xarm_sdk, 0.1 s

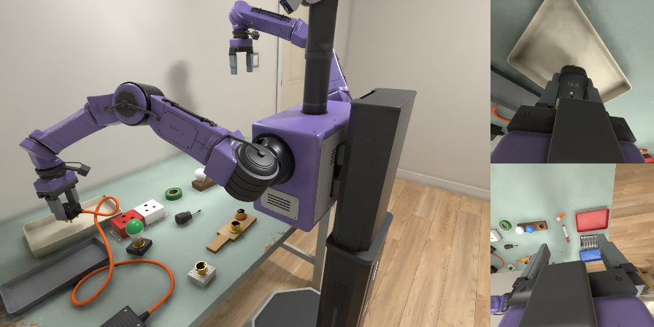R 519 -276 405, 0 0 -100, 0 -100 0, 94. L 601 465 67, 0 -1 -100, 52 -85 0, 47. Base. Camera -228 617 511, 58 -69 -43, -78 -63 -3
right.set_servo_cartesian([518.8, -275.8, 404.7, 180.0, 0.0, 0.0])
right.set_gripper_position(850)
left.set_servo_cartesian([600.6, 465.5, 67.0, 179.7, 0.5, 31.5])
left.set_gripper_position(426)
base.move(0.0, 0.0, 0.0)

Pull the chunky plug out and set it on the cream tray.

right.set_servo_cartesian([518.7, -276.0, 404.6, 180.0, 0.0, 0.0])
left.set_servo_cartesian([600.8, 464.8, 46.3, 179.6, 0.3, 31.5])
left.set_gripper_position(339)
